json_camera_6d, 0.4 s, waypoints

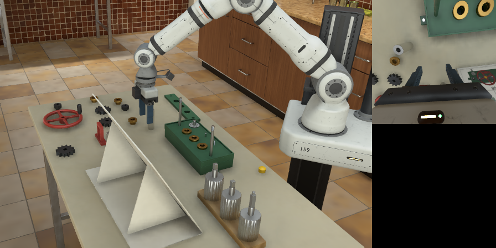R -142 -28 1485, -4 88 47, 44 44 -79, 61. Base. Camera 776, 4 -88 -47
{"arm": {"position": [-0.142, -0.028, 1.485], "rotation": [0.898, -0.170, 0.405, 0.437, 0.435, -0.787], "gripper": 0.061}, "base": [0.000, 0.000, 0.000]}

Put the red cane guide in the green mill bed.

{"arm": {"position": [-0.147, -0.022, 1.483], "rotation": [0.898, -0.177, 0.402, 0.438, 0.434, -0.787], "gripper": 0.061}, "base": [0.065, -0.001, -0.141]}
